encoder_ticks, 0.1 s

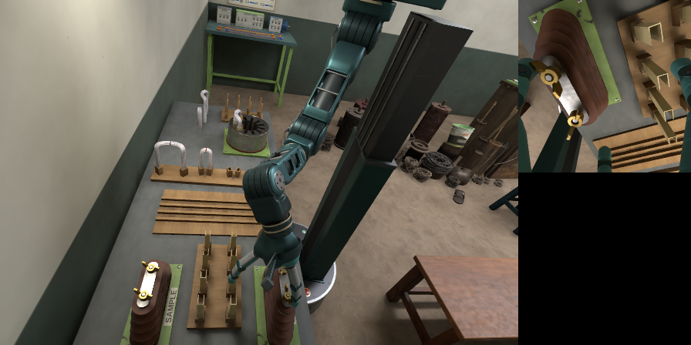R joints -68 44 58 38 -88 112, 223 532 144, 0 0 -100, 76 -65 0, 148, tips 0 -84 153, 73 42 152, -73 42 153. Torso joints 760. Base. Camera 299 848 699, -2 -77 -64, -98 -10 16
1275,2549,2710,2476,1043,3321,148,0,-84,153,73,42,152,-73,42,153,760,0,0,2048

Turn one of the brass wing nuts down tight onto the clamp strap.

1291,2576,2660,2481,1058,3295,148,0,-88,151,73,42,153,-72,42,152,760,0,0,2048
